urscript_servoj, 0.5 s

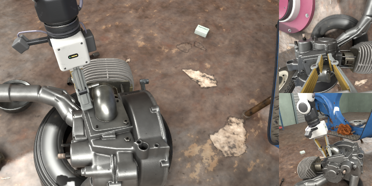R joints 21 107 59 -34 25 82, 417 -222 323, -20 -18 -96, 92 31 -25, 18. Camera 24 -275 871, 60 -11 -79, -4 -99 10
servoj([0.3614, 1.8623, 1.0340, -0.5990, 0.4443, 1.4390])
rq_move(222)

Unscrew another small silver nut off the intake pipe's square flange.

servoj([0.3708, 2.0208, 0.5942, -0.2986, 0.8478, 2.0655])
rq_move(242)
